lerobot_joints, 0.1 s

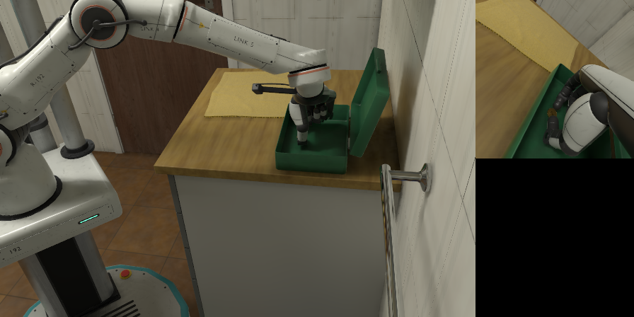R joints -63 47 70 -119 -68 104, 251 681 3, 1 1 -100, -72 69 0, 6, tips 24 46 155, 25 84 157, 9 63 92, -15 59 82, -31 59 74. Torso joints 514. Camera 995 73 620, -72 39 -57, 53 85 -9
{"j1.pos": -63.4, "j2.pos": 47.4, "j3.pos": 69.6, "j4.pos": -118.6, "j5.pos": -68.2, "j6.pos": 103.9, "grip.pos": 4, "thumb_x.pos": 24.2, "thumb_y.pos": 46.3, "thumb_z.pos": 155.0, "index_x.pos": 25.3, "index_y.pos": 84.0, "index_z.pos": 156.7, "middle_x.pos": 9.1, "middle_y.pos": 63.1, "middle_z.pos": 92.1, "ring_x.pos": -14.6, "ring_y.pos": 59.4, "ring_z.pos": 82.2, "little_x.pos": -30.8, "little_y.pos": 58.5, "little_z.pos": 74.4, "t1.pos": 513.7}

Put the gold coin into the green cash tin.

{"j1.pos": -63.4, "j2.pos": 47.1, "j3.pos": 69.8, "j4.pos": -118.6, "j5.pos": -68.2, "j6.pos": 103.9, "grip.pos": 3, "thumb_x.pos": 24.2, "thumb_y.pos": 46.3, "thumb_z.pos": 155.0, "index_x.pos": 25.3, "index_y.pos": 84.0, "index_z.pos": 156.7, "middle_x.pos": 9.1, "middle_y.pos": 63.2, "middle_z.pos": 92.1, "ring_x.pos": -14.8, "ring_y.pos": 59.7, "ring_z.pos": 82.1, "little_x.pos": -30.3, "little_y.pos": 58.5, "little_z.pos": 74.2, "t1.pos": 513.8}
